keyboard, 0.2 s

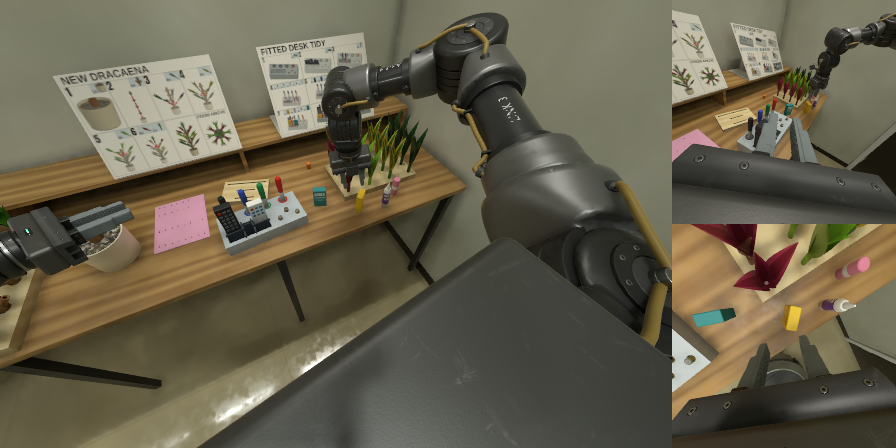R 54 508 562, 15 98 12, 98 -16 10, 42. L -395 332 287, 60 21 77, 79 0 -61, 19. Base. Head -32 52. Camera 659, 0 79 62, 100 0 0

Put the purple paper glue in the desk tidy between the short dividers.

R> d23 f1 w7 k2 e13 j4
